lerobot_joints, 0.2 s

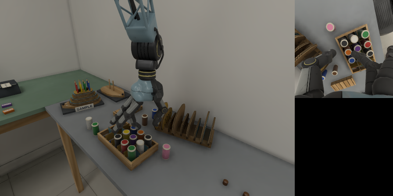R joints 16 43 15 106 -24 38 -130, 684 -69 120, -7 -7 -100, -83 56 2, 46, tips 0 -36 176, 30 124 157, 0 33 178, -30 123 158. Torso joints 584. Base. Camera 291 -358 477, 72 53 -45, 60 -80 2
{"j1.pos": 16.2, "j2.pos": 43.2, "j3.pos": 15.4, "j4.pos": 106.2, "j5.pos": -24.2, "j6.pos": 38.1, "j7.pos": -130.5, "grip.pos": 30, "thumb_x.pos": 0.0, "thumb_y.pos": -35.9, "thumb_z.pos": 175.8, "index_x.pos": 30.3, "index_y.pos": 124.2, "index_z.pos": 157.2, "middle_x.pos": 0.0, "middle_y.pos": 33.2, "middle_z.pos": 178.1, "ring_x.pos": -30.3, "ring_y.pos": 123.1, "ring_z.pos": 158.5, "t1.pos": 583.7, "forward.pos": 0.0, "left.pos": 0.0, "turn_left.pos": 0.0}

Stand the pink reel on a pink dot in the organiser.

{"j1.pos": 22.9, "j2.pos": 43.7, "j3.pos": 18.0, "j4.pos": 106.1, "j5.pos": -26.2, "j6.pos": 36.9, "j7.pos": -142.5, "grip.pos": 30, "thumb_x.pos": 0.0, "thumb_y.pos": -36.4, "thumb_z.pos": 175.8, "index_x.pos": 30.3, "index_y.pos": 124.5, "index_z.pos": 157.0, "middle_x.pos": 0.0, "middle_y.pos": 33.8, "middle_z.pos": 178.0, "ring_x.pos": -30.3, "ring_y.pos": 125.0, "ring_z.pos": 156.7, "t1.pos": 583.9, "forward.pos": 0.1, "left.pos": 0.0, "turn_left.pos": 0.0}
